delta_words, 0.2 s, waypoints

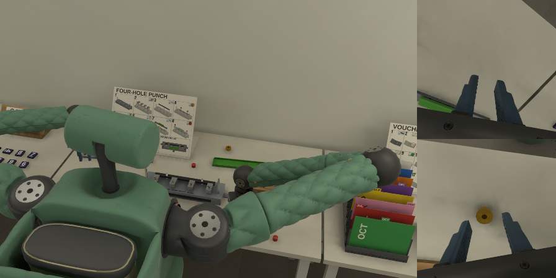R 154 1247 1204, 0 100 0, -99 0 -13, 46. L -498 1124 1412, 1 100 0, -99 1 -13, 26. Base. Camera 1296, 1 59 81, 100 -2 0

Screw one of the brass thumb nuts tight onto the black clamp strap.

R right 3 down 22 tipaway 0 L right 1 B500500500
